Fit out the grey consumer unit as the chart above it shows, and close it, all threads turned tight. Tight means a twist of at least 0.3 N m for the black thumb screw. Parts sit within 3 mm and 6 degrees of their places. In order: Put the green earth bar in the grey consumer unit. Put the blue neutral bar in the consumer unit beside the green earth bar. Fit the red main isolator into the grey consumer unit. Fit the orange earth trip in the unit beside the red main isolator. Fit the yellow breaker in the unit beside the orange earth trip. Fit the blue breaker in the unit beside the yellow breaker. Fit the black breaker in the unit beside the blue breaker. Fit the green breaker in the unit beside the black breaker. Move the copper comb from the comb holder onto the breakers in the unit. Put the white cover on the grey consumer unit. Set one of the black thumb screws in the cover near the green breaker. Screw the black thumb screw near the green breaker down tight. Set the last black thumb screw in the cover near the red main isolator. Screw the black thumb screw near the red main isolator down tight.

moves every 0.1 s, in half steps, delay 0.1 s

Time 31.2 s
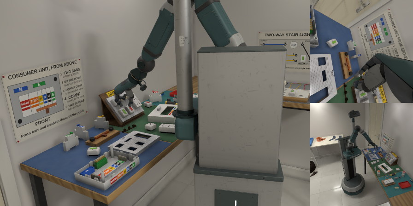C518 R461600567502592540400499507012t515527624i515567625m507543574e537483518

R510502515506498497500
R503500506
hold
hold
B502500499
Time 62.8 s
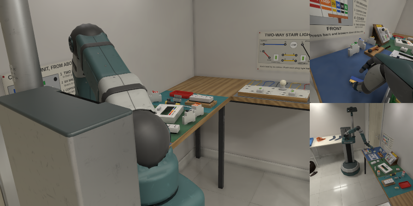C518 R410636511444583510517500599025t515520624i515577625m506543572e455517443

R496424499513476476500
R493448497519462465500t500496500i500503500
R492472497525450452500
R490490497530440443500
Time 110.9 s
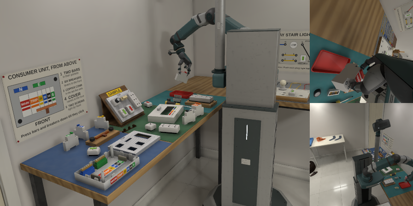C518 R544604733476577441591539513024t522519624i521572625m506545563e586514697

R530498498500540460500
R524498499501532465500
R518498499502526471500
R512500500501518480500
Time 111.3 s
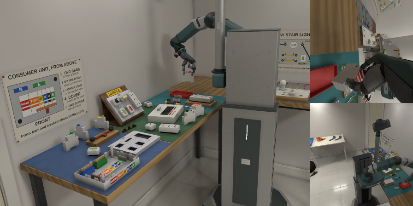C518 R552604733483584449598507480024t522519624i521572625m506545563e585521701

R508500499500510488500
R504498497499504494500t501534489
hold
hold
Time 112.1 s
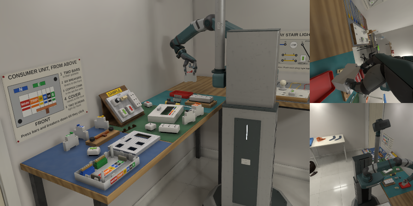C518 R553604733487585450596499474024t522519624i521572625m506545563e584523699

B464500515
B453499519
B446499522
B440499524
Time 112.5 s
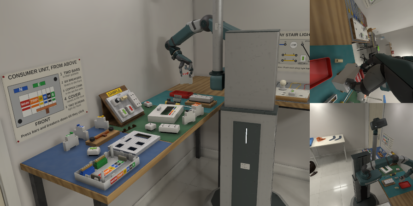C518 R541604714490585449598499478024t522519624i521572625m506545563e572523680

B436499525
B435498526
B437498526
B441499523
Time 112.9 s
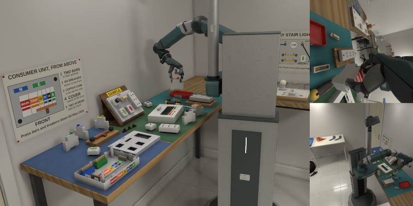C518 R524604686493586449599499485024t522519624i521572625m506545563e560523658

B448499519
B457499517
B467499514
R503500504 B478500508
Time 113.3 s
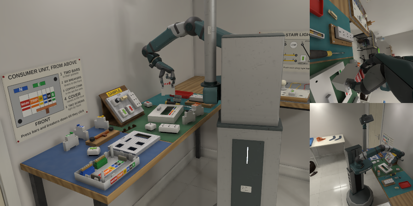C518 R511604658497586448600499491024t522519624i521572625m506545563e548523633

B490500503
B496500500
B495500498
B489500496
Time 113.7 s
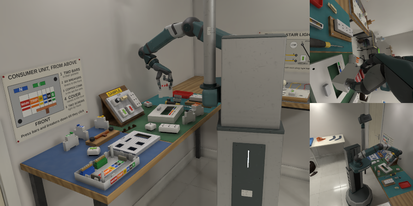C518 R508604651497585448600499493024t522519624i521572625m506545563e545523626

B483500495
B478500494
B474500492
B469500490
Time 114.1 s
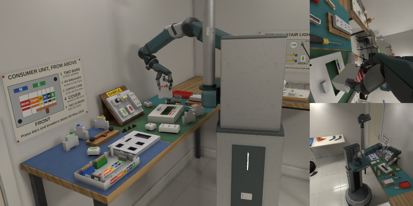C518 R507604645496585448600499491024t522519624i521572625m506545563e544523618

B465500489
B460500487
B456500486
Rt501534489 B452501485
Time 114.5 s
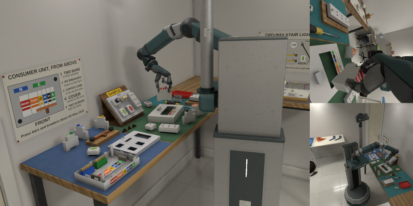C518 R505604633495585448599499488024t522519624i521572625m506545563e540523604

B448501484
B445501484
B442501484
B438501482
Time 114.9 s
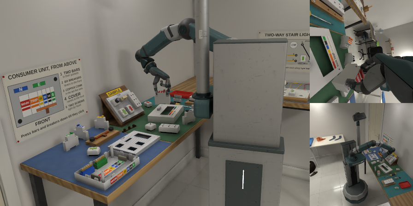C518 R502604616492585449599499483024t521519624i521572625m506545563e535523584

B435501481
B433501480
B431501480
B429501479
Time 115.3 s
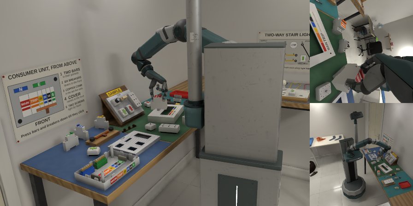C518 R497604597490586449598499478024t521519624i521572625m506545563e530523567

B428501479
B427502478
B426502477
B425502479
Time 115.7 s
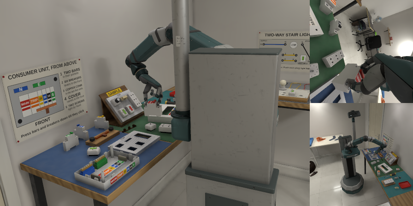C518 R489604571486586450596499471024t521519624i521572625m506545563e518523535

B425501480
B425501479
B425502478
B426502477
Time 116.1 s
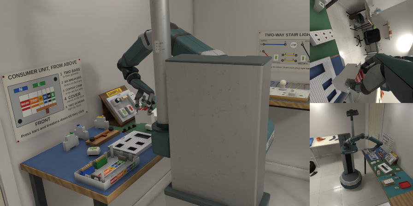C518 R478604547483586451594499465024t521519624i521572625m506545563e505523510

B428502480
B429501481
B432501481
B434501480
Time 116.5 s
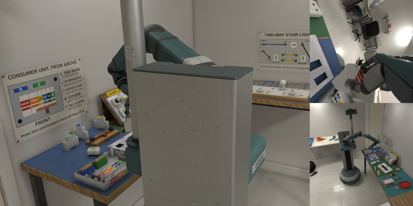C518 R469604528480586452591499460024t521519624i521572625m506545563e496523492

B436502480
B438501482
B441501484
B445501484
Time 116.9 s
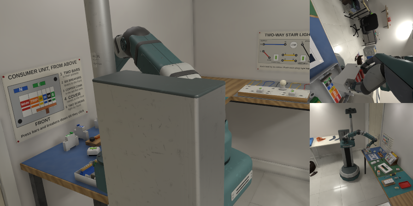C518 R457604507477586454589499454024t521519624i521572625m506545563e480523467

B449501484
B452501487
B455501488
B460501489
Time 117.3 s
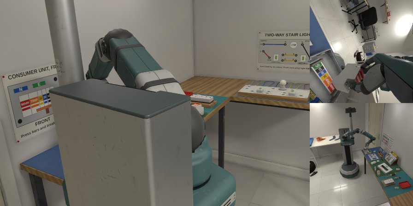C518 R448604493475586455586499450024t521519624i521572625m506545563e469523452

B465501491
B469501492
B474500494
B479500495
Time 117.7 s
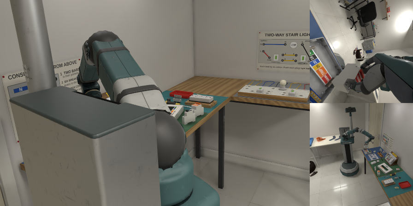C518 R442604483473586456585499447024t521519624i521572625m506545563e462523443

B483500495
B488500495
B494500497
hold
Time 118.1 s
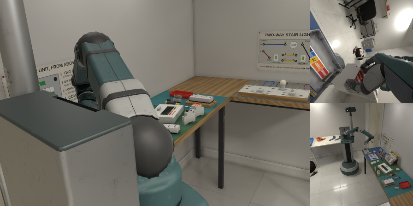C518 R438604479473586456584499446024t521519624i521572625m506545563e459523439

hold
hold
hold
R503500506
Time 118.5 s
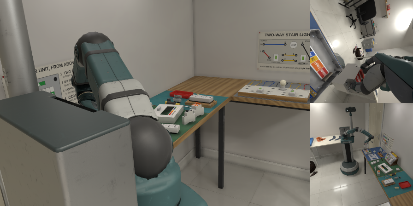C518 R439604479473586456584499446024t521519624i521572625m506545563e459523439

R508502515498500502500
R511506523497500505500
R512510525497500507500
R509514519
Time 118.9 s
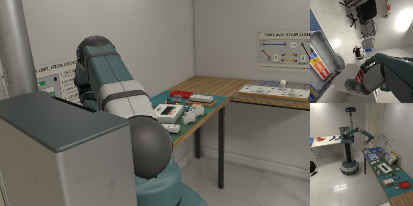C518 R440605483471584454584500446024t521519624i521572625m506545563e461528442

R506516511499498504500
R503516504
R500520500
R498530500
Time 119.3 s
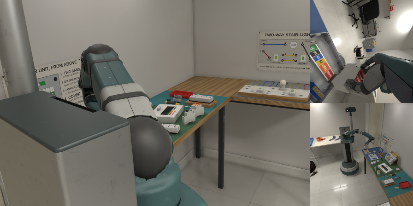C518 R441609485469583453585501447024t521519624i521572625m506545563e461532444

R498540500
R500542498
R500540498502500500500
R497538496
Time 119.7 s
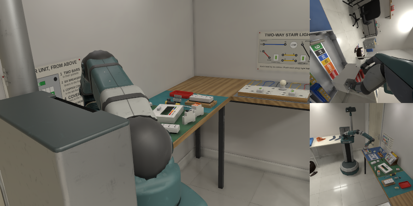C518 R441618485469583453585501447024t521519624i521572625m506545563e460537445

R497534494
R497530494
R497522494
R497516496
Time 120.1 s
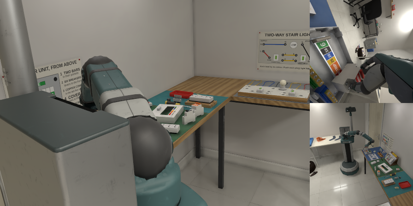C518 R440625484470583454585501447024t521519624i521572625m506545563e459540446

R500512498
R500510500
R500508500500500500500
R500510500
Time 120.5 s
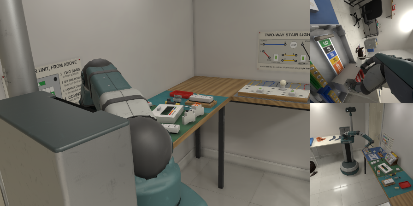C518 R440628483470583454585501447024t521519624i521572625m506545563e459542446

R500514500
R502520502
R502526502t505534489
R502532502t501534490
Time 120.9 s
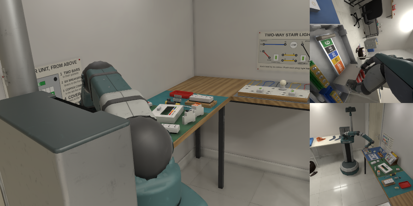C518 R440629484470583454585501447024t518519624i520572625m506545563e459543446

R502536502500500500500
R502536500
hold
hold
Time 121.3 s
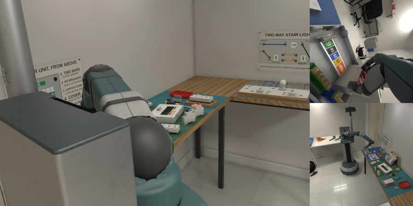C518 R441630484470583454584501446025t512518624i517571625m506545563e459546447

hold
R495516495
R493500493
R493494493
